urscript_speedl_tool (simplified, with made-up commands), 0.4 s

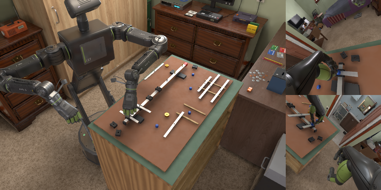R -383 915 756, 0 100 1, 89 0 -46, 15, tips 18 26 107, 17 68 107, 6 43 74, -10 40 66, -21 39 60. L -108 967 843, 0 100 0, 14 0 99, 0, tips 15 -41 124, 24 -54 126, 6 -55 126, -10 -40 66, -22 -39 60. Base. Camera 1926, -2 70 72, 100 3 0

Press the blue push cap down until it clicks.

right: speedl(in_tool([0.001, -0.001, -0.001, 0.00, 0.00, 0.00]), a=5)
right: rq_move(215)
right: set_thumb([0.000, 0.000, 0.000])
right: set_index([0.000, 0.000, 0.000])
right: set_middle([0.000, 0.000, 0.000])
right: set_ring([0.000, 0.000, 0.000])
right: set_little([0.000, 0.000, 0.000])
left: speedl(in_tool([0.000, 0.002, 0.018, 0.00, 0.00, 0.00]), a=5)
left: rq_move(246)
left: set_thumb([-0.001, 0.004, 0.001])
left: set_index([0.000, 0.000, 0.000])
left: set_middle([0.000, 0.000, 0.000])
left: set_ring([0.000, 0.000, 0.000])
left: set_little([0.000, 0.000, 0.000])
set_base([-0.001, 0.000, 0.001])
